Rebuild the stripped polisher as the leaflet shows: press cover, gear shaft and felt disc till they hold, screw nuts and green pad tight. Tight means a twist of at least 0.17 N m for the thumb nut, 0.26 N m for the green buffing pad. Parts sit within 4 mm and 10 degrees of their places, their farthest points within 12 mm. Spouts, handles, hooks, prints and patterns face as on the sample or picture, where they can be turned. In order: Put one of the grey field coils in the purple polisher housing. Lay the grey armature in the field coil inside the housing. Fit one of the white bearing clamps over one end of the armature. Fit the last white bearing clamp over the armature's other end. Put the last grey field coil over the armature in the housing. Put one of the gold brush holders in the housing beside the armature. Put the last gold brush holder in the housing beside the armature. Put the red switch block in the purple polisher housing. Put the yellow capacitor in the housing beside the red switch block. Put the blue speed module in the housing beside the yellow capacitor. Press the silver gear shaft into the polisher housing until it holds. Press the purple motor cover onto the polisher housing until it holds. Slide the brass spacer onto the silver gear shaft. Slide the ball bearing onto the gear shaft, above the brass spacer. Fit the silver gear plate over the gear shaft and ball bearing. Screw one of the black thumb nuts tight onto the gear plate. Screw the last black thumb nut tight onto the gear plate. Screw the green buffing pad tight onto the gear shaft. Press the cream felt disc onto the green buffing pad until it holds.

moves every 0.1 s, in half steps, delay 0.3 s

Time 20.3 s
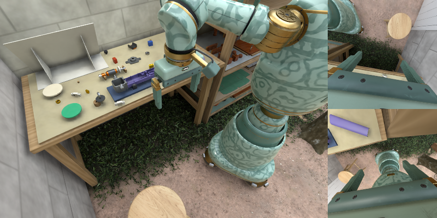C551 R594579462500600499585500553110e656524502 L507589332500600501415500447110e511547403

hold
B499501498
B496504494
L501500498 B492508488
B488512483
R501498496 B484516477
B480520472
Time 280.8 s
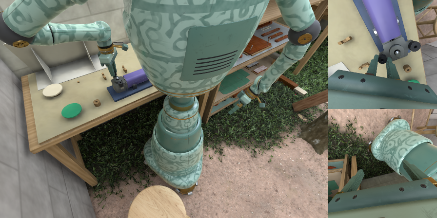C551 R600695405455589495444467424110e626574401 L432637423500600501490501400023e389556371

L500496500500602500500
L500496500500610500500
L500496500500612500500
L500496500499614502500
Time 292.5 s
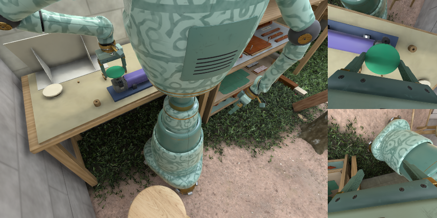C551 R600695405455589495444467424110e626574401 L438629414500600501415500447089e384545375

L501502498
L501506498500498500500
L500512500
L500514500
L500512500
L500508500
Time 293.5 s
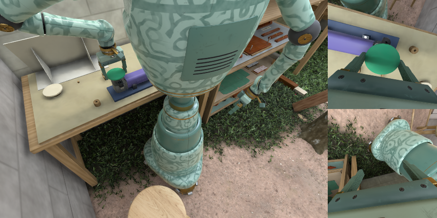C551 R600695405455589495444467424110e626574401 L438632414500600501416501446089e384546376

L500504500500554500500
L500504500500582500500
L500504500500604500500
L500504500500614500500e498492516
L500504500500616500500
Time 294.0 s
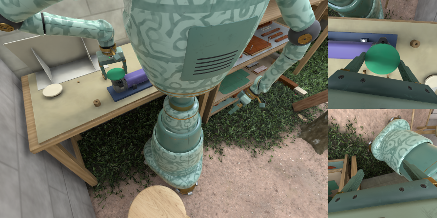C551 R600695405455589495444467424110e626574401 L438632414500600501404501471089e384546376

L500504500500616500500
L500504500499616502500
L500504500499616502500
L500502500500616500500
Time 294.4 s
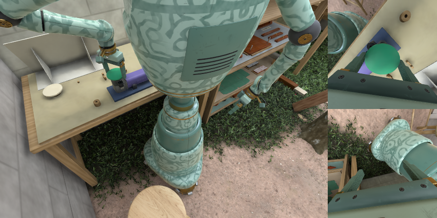C551 R599695405455589495444467424110e627574401 L438632414500600501416500554089e384544378

L500502500500616500500e499490517
L500502500499616502500
L500502500499616502500
L500502500500616500500
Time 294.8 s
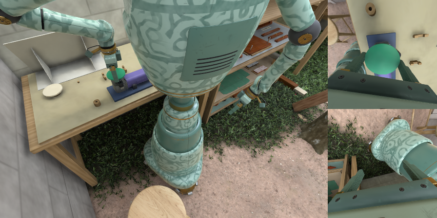C551 R600695405455589495444467424110e627574401 L438632414500600501488499599089e383543380

L500502500499616502500
L500502500499616502500
L500502500499616502500
L498502499499616502500e501498508
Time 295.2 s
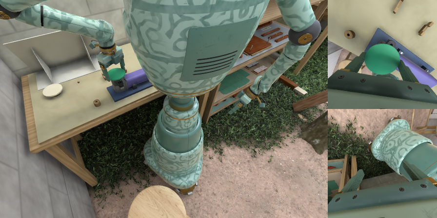C551 R600695405455589495444467424110e627574401 L438632414501600501569499573089e383540383

L498502499499616502500e501504498
L498502499499616502500
L498502499499616502500
L498502499499612502500e500504500
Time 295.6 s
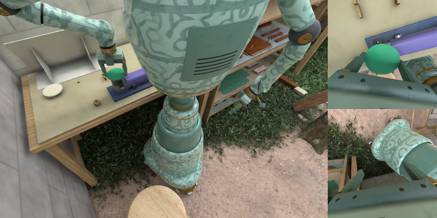C551 R600695405455589495444467424110e627574401 L438632414501600501600499504089e383539385

L498502499500592503500
L498502499502566501500
L498502499500536500500
hold
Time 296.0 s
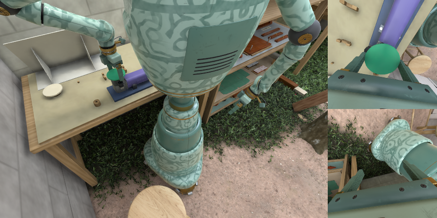C551 R600695405455589495444467424110e627574401 L438632414501600501561500421089e383539386

L498500499502502501500
hold
hold
L498502499502500501514
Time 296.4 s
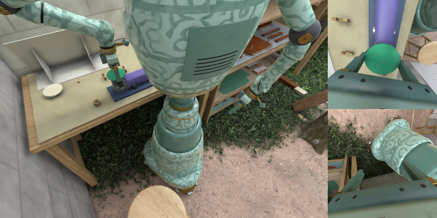C551 R600695405455589495444467424110e627574401 L438632414501600501541500409089e383539386

hold
hold
hold
L500496500500496500500
L500488500500476500500
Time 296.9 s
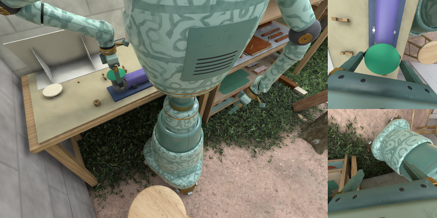C551 R600695405455589495444467424110e627574401 L438632414501600501541500409103e383539386

L500478503500452500500
L502480501500426500500
L500488500500404500500
L501494498500394500500
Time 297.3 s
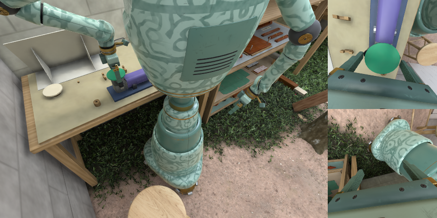C551 R600695405455589495444467424110e627574401 L438631414500600501548501412103e383538385

L500498500500392500460
L500500500500392500460
L500500500500390500464
L500500500502390501500
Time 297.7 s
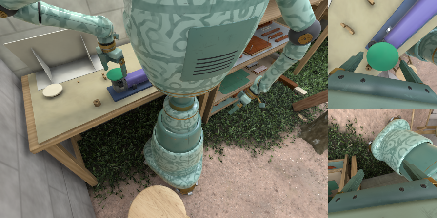C551 R600695405455589495444467424110e627574401 L438628414500600501593500462103e383539382

L500502500502392501500
L501502498500392500500
L501500498500392500500e501504496
L500500500500392500500
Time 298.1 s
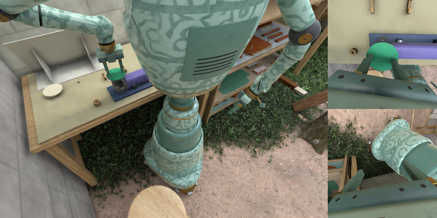C551 R600695405455589495444467424110e627574401 L438628414500600501590500544055e383541380

L500500500500392500500
L500500500502392501500
L500500500502392501500
L500500500501392498500
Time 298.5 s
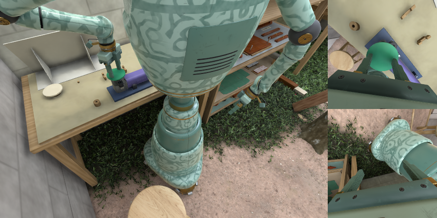C551 R600695405455589495444467424110e627574401 L438628414500600500529500596055e383542378

L500500500501392498500e501502496
L500500500500392500500
L502500501500392500500
L501500498500392500500
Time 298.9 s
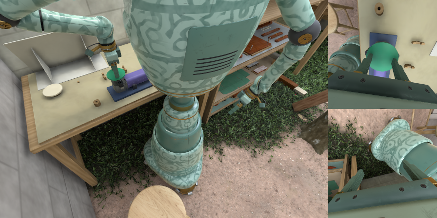C551 R600695405455589495444467424110e627574401 L438629414500600501458499591055e384544376

L501500498500392500500
L500500500500392500500
L500500500500390500500
L500500500500390500500e501502496
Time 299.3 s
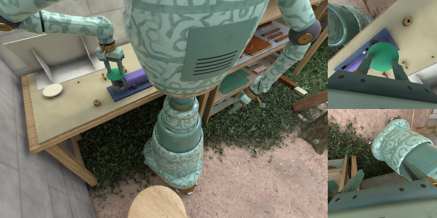C551 R600695405455589495444467424110e627574401 L438629414500600501402500520055e384545375

L500500500502396501500
L500500500502416501500
L500500500500442500500
L500506500500492500500
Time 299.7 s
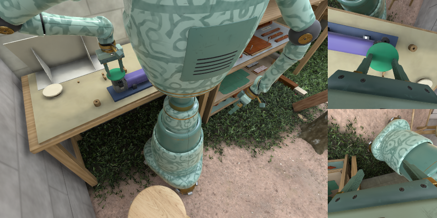C551 R600695405455589495444467424110e627574401 L438629414500600500414500450055e384547373

L500512500500540500500
L501512498500580500500
L500512500498606499500
L500512500498616499500e499496514
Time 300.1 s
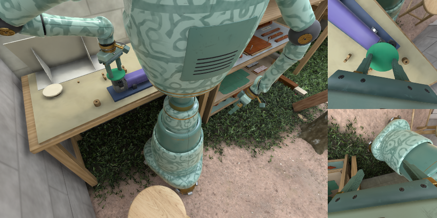C551 R600695405455589495444467424110e627574401 L438629414500600501451500413055e385547373

L500512500500618500500e498494516
L500512500500618500500
L500512500499618502500
L500512500500618500500
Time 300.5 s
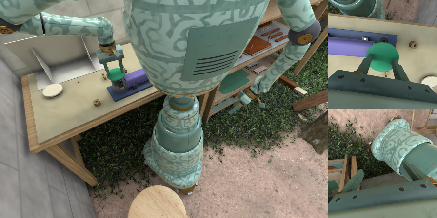C551 R600695405455589495444467424110e626574401 L438629414500600501405501469055e384546374

L500512500500618500500
L500512500499618502500
L500512500500618500500
L500512500500616500500e497494513
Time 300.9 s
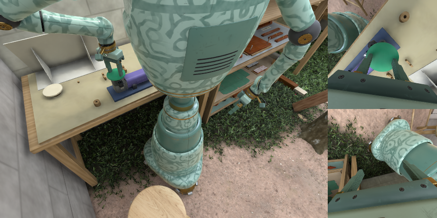C551 R600695405455589495444467424110e626574401 L438629414500600501410500544055e384544376

L500512500500616500500
L500512500500618500500
L500510500500618500500
L500510500500618500500
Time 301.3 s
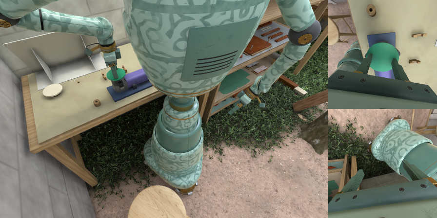C551 R600695405455589495444467424110e627574401 L438629414500600501488499599055e383543378

L500510500500618500500
L500510500500618500500e500492520
L500510500500618500500
L500510500499618502500
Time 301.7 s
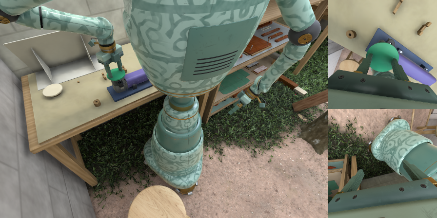C551 R600695405455589495444467424110e626574401 L438629414500600501569499572055e383542379

L500510500499618502500
L500510500500618500500
L500510500500614500500
L498504499499592502500
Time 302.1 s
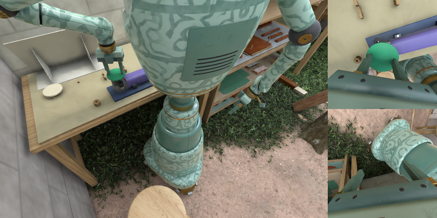C551 R600695405455589495444467424110e627574401 L438629414500600501600500503055e383539383

L498498499500566500500
L500496500500538500500
L500498500
hold
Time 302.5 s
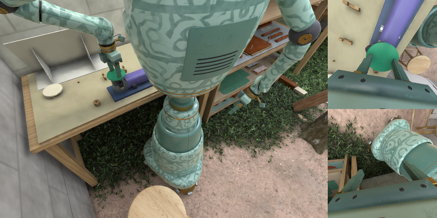C551 R600695405455589495444467424110e627574401 L438629414500600501564500423055e383537385

hold
L500500500500476500500
L500500500500448500500
L500500500500418500500
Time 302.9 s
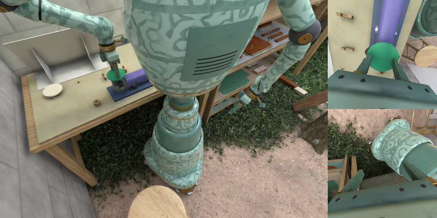C551 R600695405455589495444467424110e627574401 L438629414500600501550500413055e383537386

L500498500502396501500
L501500498502386501500
L501500498500386500500e498506489
L500500500500386500500
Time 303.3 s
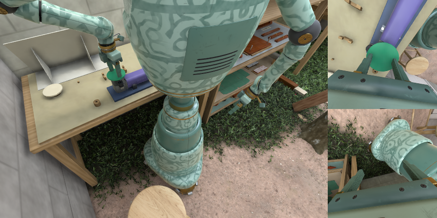C551 R600695405455589495444467424110e627574401 L438629414500600500572500430055e383538384

L500500500502384501500
L500500500502384501500
L500500500501384498500
L500500500501384498500
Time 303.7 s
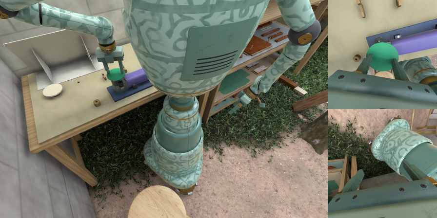C551 R600695405455589495444467424110e627574401 L438629414500600500598500519055e383540382

L500500500500386500500e501504496
L500500500500386500500
L500500500500384500500
L501500498500384500500
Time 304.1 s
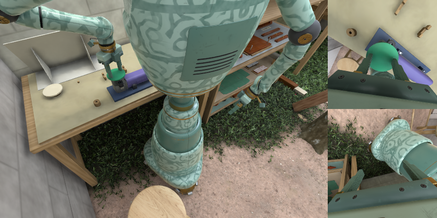C551 R600695405455589495444467424110e627574401 L438629414501600501556499583055e383542379

L501500498500386500500
L500500500500386500500
L500498500500384500500e501504496
L500498500500384500500
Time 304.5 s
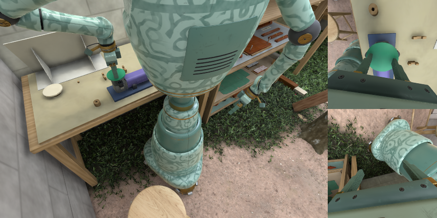C551 R600695405455589495444467424110e626574401 L438629414500600501461499592055e383543377

L500500500500386500500
L500500500500386500500
L500500500502384501500
L500500500502384501500
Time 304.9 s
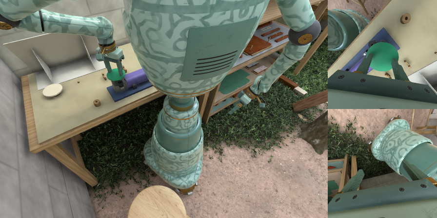C551 R599695405455589495444467424110e627574401 L438629414500600501408500539055e384545376

L501500498500390500500e501502498
L500500500500410500500
L500500500500438500500
L500506500500490500500
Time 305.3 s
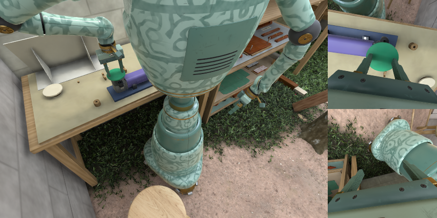C551 R600695405455589495444467424110e627574401 L438629414500600501417500444055e384547374

L500512500500540500500
L500512500500580500500
L500512500500606500500
L500512500500616500500
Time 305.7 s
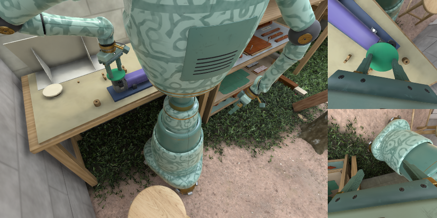C551 R600695405455589495444467424110e626574401 L438629414500600501448500415055e385547374

L500512500499618502500
L500512500499618502500e499498517
L500512500500618500500e499494517
L500510500500618500500
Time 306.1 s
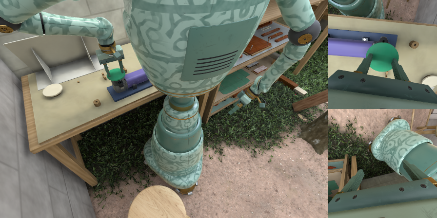C551 R600695405455589495444467424110e626574401 L438629414500600501405501470055e384546374

L500510500499616502500
L500510500499616502500
L500510500500618500500
L500510500500618500500
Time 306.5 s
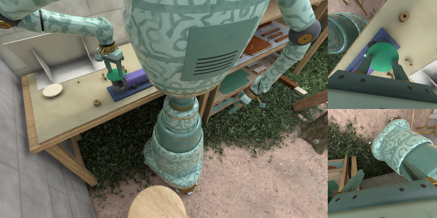C551 R600695405455589495444467424110e626574401 L438630414501600501417500555055e384544376

L500510500500618500500
L500510500500618500500e499494517
L500510500500616500500e500494520
L500510500500618500500e501496516
